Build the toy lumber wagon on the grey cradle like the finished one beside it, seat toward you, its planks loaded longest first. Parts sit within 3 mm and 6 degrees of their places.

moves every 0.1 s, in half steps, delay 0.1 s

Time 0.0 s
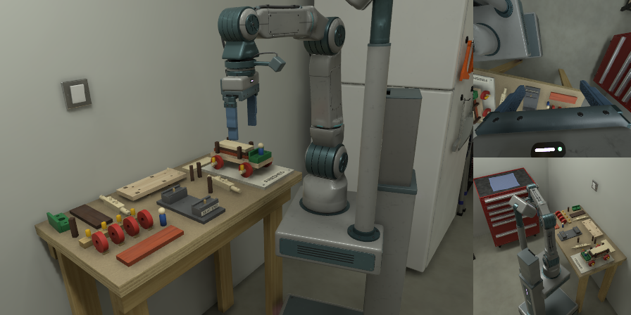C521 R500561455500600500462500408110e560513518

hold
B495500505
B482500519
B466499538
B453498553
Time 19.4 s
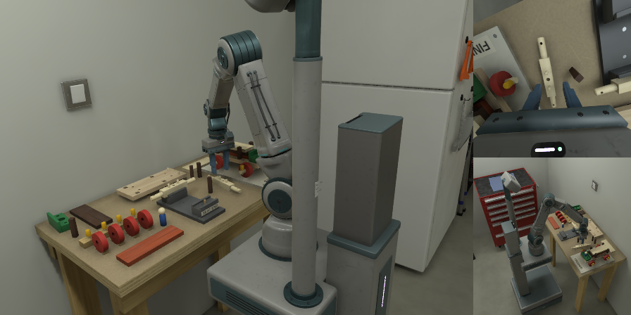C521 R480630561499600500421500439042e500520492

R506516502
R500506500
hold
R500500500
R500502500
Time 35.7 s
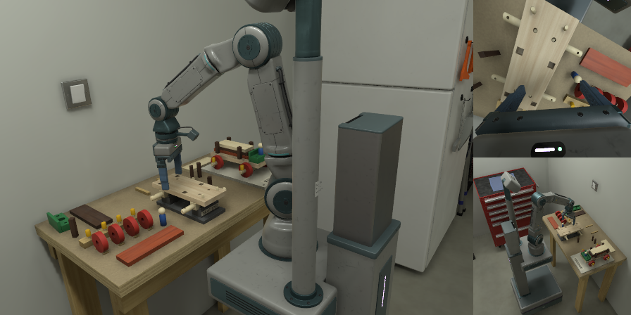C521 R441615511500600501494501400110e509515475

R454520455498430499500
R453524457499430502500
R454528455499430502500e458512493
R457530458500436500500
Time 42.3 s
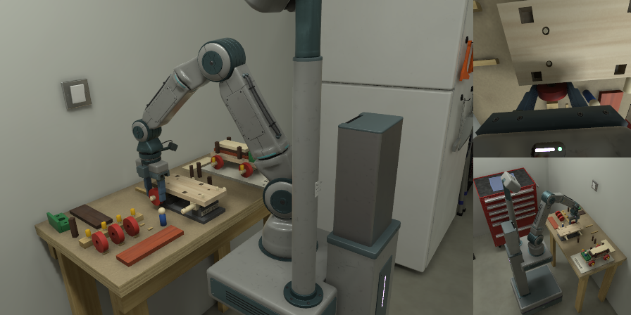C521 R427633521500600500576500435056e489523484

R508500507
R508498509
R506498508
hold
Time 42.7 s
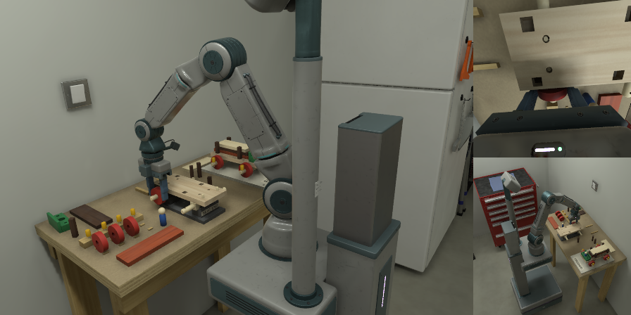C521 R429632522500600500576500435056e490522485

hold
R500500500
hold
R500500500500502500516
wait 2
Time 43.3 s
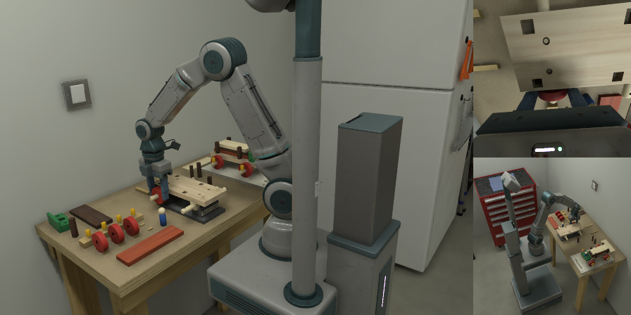C521 R429632522500600500576500435072e490522485

hold
R500494500
R500484500500498500500
R498466496
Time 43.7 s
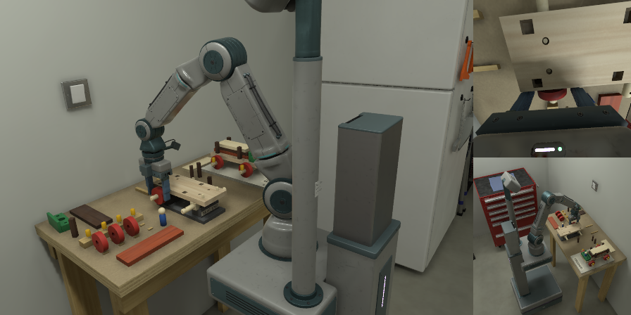C521 R429632522500600500576500435072e491522485

R496448489
R489440470
R481446446
R473464424
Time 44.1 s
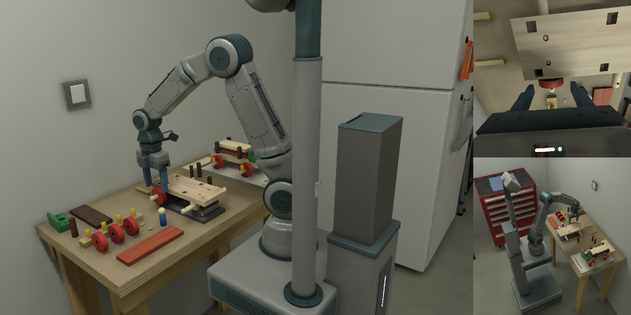C521 R427621518499600500576501435072e496519481

R468482411
R465500406
R466512405e481504470
R468522411500502500500
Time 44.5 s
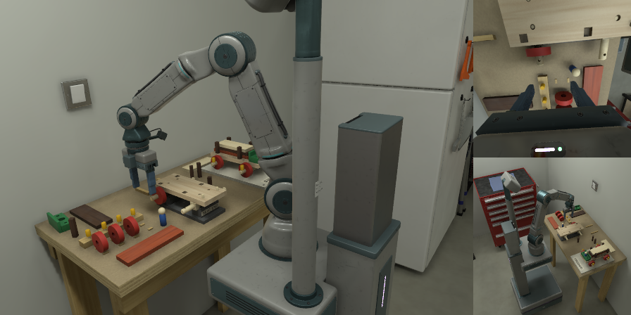C521 R421618500500600500576500435072e494519475

R473530421
R479532442
R488528465
R495518485
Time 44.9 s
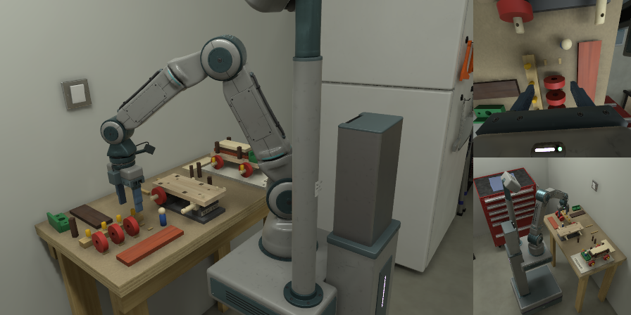C521 R415624485500600500576500435072e489521472

R498508496
hold
R500500500
hold
R500504500
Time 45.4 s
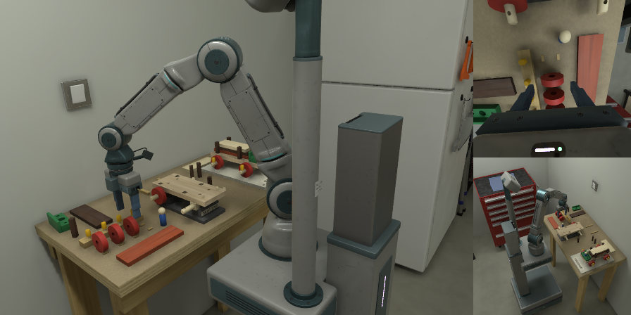C521 R415626484500600500576500435072e489521472

R500514500
R500524500
R500534500
R500538500
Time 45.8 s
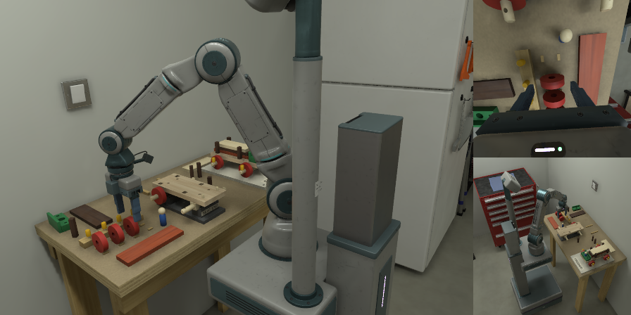C521 R415631484500600500576500435072e486522472

R500538500
R500534500
R500524500
R500516500
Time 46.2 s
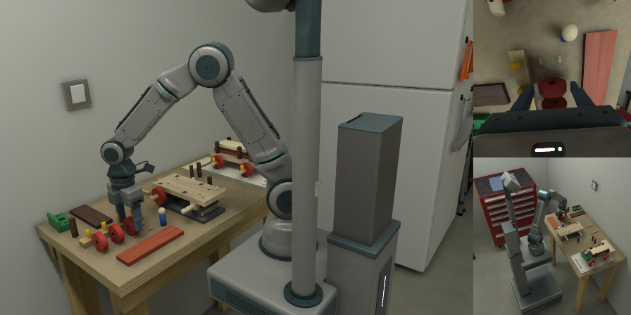C521 R415637484500600500576500435072e483524473

hold
hold
hold
R502498501500500500460
R502498501500500500460
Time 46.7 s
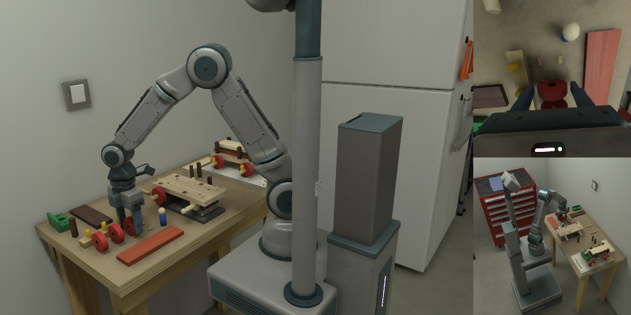C521 R415638484500600500576500435072e482524473

R500500500500500500460
R500500500500500500490
R500498500500500500490
R500490500500500500490
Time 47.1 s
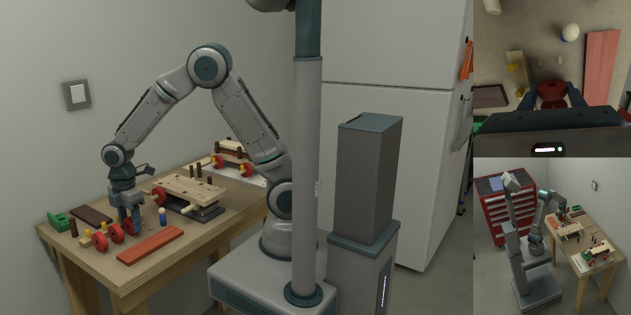C521 R415638484500600500576500435056e482524473

R502478501
R510454501
R524436503
R547430507
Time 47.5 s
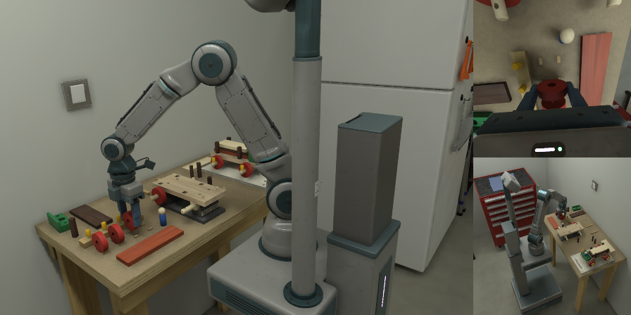C521 R417630484500600500576501435056e489521472

R570438511
R586454514
R594474513
R596502515
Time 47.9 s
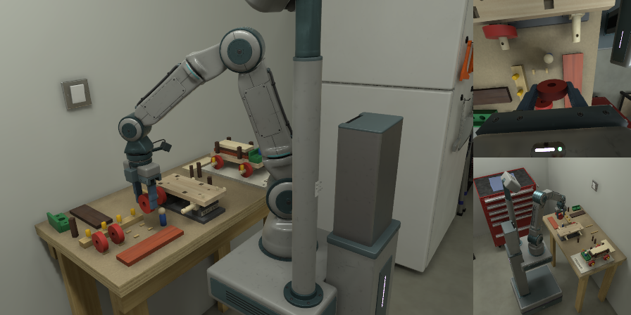C521 R433620486499600500576501435056e507515472

R590524512
R570544511
R547556507
R526550504
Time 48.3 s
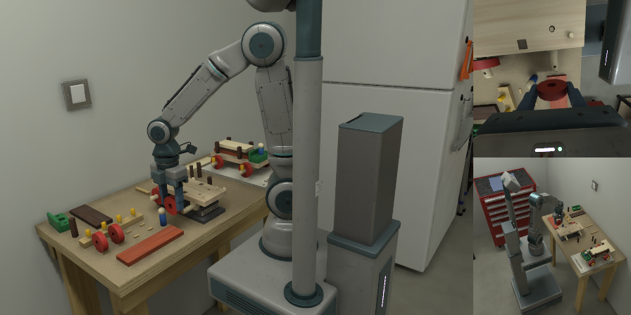C521 R448628488499600500576501435056e514514471

R510534501
R503516500
hold
hold
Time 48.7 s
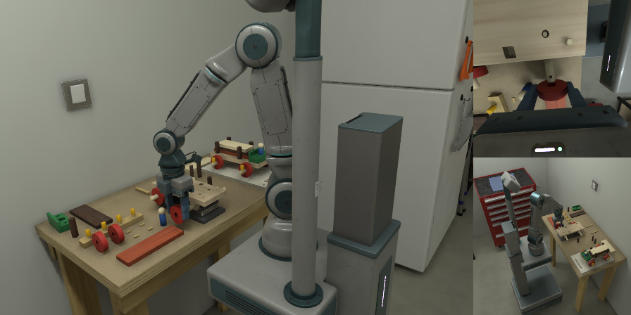C521 R450633489500600500576500435056e512514472

hold
R500500503
R503500505
R506500508
R508500509
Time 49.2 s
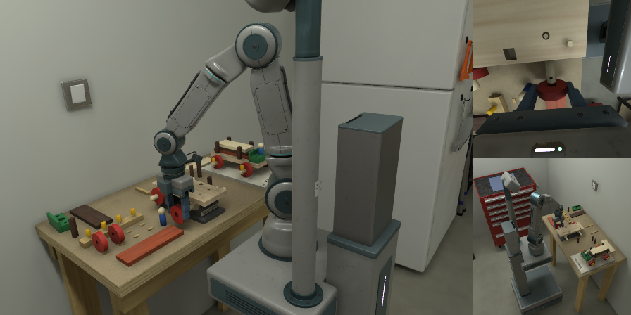C521 R450633489500600500576500435056e512514472

R508500509
R508498509
R508498509
R508500509
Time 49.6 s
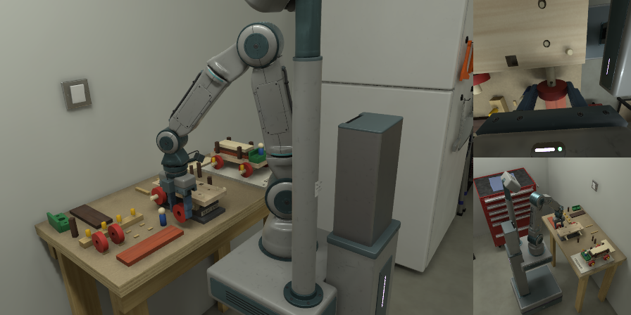C521 R452633491500600500576500435056e513514472

R508500509
R508500509
R508500509
R506500508
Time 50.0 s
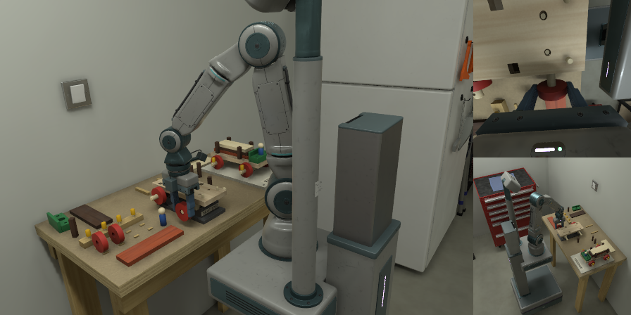C521 R453633493500600500576500435056e514514472

R506500508
R508500509
R509500508
R509500508
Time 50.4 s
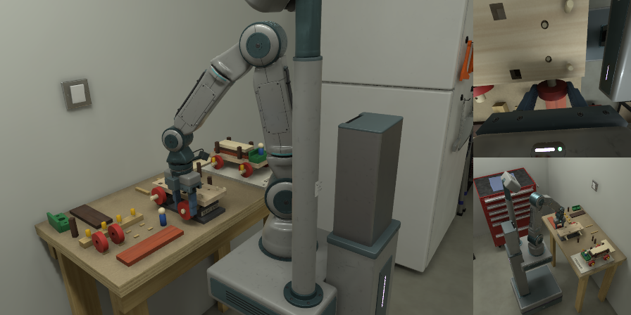C521 R455633495500600500576500435056e515514472

R508500509
R508500509
R508500509
R508500509
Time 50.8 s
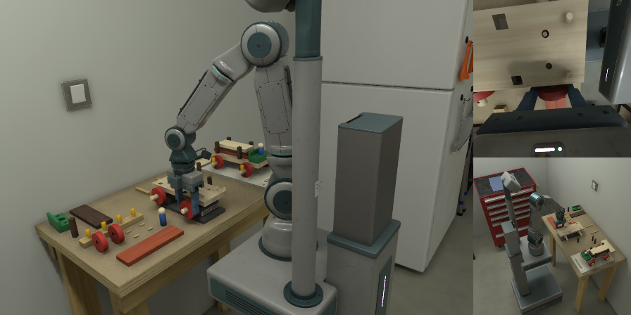C521 R456633497500600500576500435056e516514473

R505500507
hold
hold
R500500500500500500516
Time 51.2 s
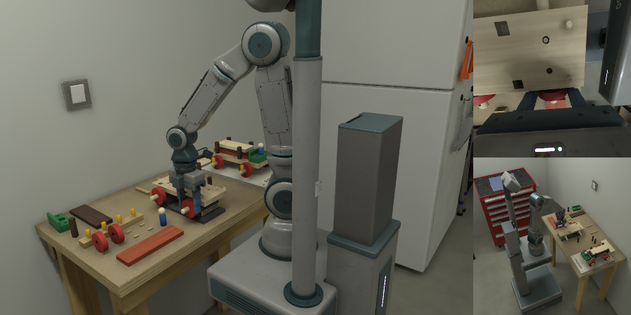C521 R457633498500600500576500435056e516514473

hold
hold
hold
R500498500
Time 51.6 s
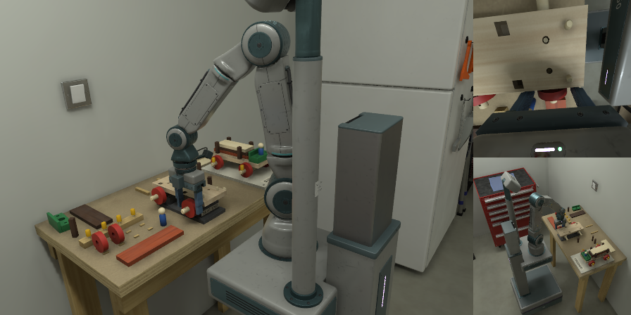C521 R457633498500600500576500434072e516514473

R500488500
R500472500
R494452498
R484440494
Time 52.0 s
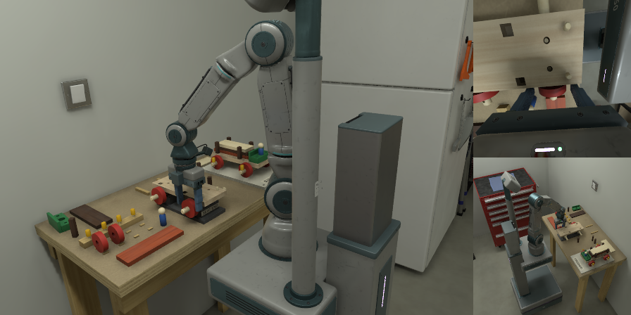C521 R457627497500600500576500435072e520513472

R459444483
R436456470
R415476461
R406492456
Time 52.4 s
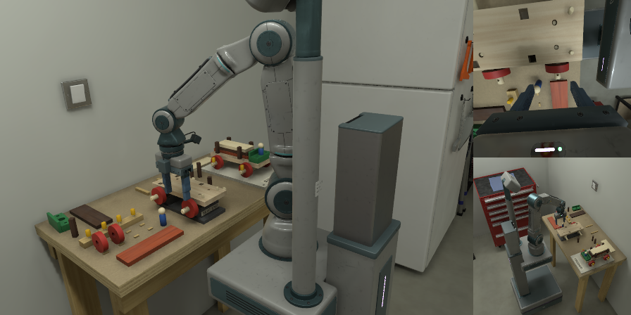C521 R445618492500600500576500435072e517513471

R403506453
R402514454
R402520454
R405524454e414528489
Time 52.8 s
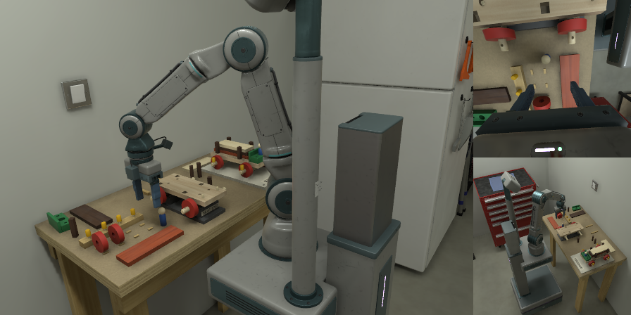C521 R425620483500600500576500434072e500517472

R412526458
R422524464
R444520476
R465514485
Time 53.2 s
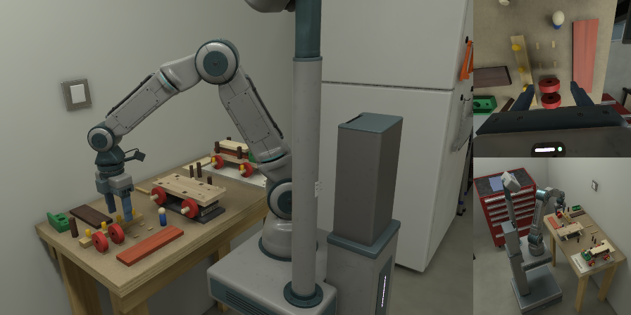C521 R409625476500600500576500435072e485523470

R485508493
R494502498
hold
hold
R502508501
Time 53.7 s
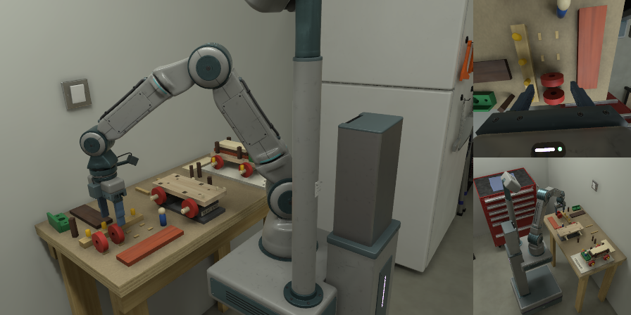C521 R407626475500600500576500435072e483524469

R502518501500498500500
R500530500
R500538500
R500540500
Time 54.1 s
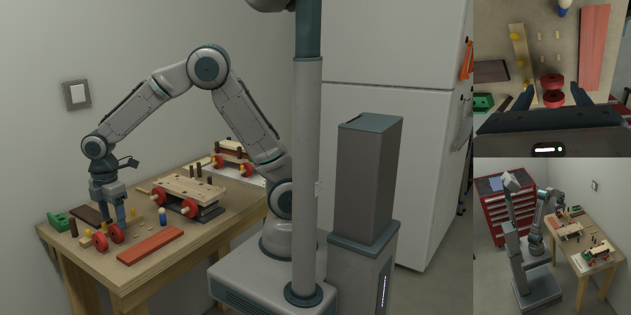C521 R407630475500600500576500435072e480525470

R500538500
R500528500
R500520500
hold
